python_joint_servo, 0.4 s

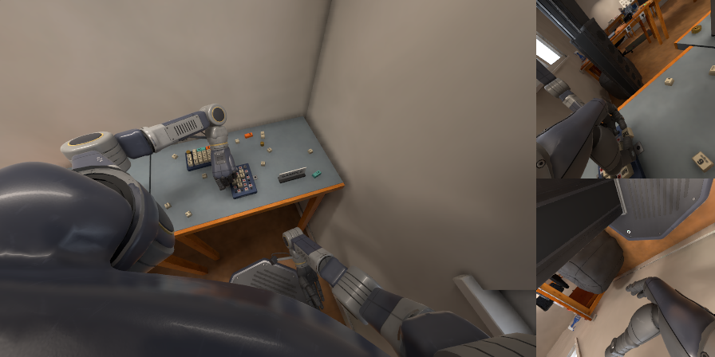R joints -29 20 -37 24 28 -109 8, 108 -149 656, -73 -62 27, -19 -19 -96, 96, tips 15 -12 123, 21 106 124, 4 106 125, -13 107 122, -28 104 102. L joints 60 69 -100 76 104 -102 -129, 359 292 845, -6 -4 -100, 85 52 -7, 5, tips 18 -31 107, 18 -59 108, 7 -44 67, -10 -40 60, -22 -40 54. Torso joints 592. Base. Camera 96 25 1438, 49 18 -86, 34 -94 0
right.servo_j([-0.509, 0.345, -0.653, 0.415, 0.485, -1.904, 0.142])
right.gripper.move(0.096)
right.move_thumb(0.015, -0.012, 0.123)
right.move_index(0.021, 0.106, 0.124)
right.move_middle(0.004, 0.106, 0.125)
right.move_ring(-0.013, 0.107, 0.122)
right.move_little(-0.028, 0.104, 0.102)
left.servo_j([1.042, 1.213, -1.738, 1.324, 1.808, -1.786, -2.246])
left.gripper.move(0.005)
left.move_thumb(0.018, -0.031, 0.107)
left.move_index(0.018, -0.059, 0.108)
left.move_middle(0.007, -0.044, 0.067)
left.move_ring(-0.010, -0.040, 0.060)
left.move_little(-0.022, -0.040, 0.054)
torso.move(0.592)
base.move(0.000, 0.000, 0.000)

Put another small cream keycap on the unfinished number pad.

right.servo_j([-0.515, 0.346, -0.652, 0.408, 0.489, -1.899, 0.144])
left.servo_j([0.787, 1.221, -1.647, 0.934, 1.847, -1.789, -2.313])
left.gripper.move(0.000)
left.move_thumb(0.018, -0.034, 0.105)
left.move_index(0.019, -0.055, 0.106)
left.move_ring(-0.010, -0.041, 0.060)
left.move_little(-0.021, -0.040, 0.054)
torso.move(0.593)
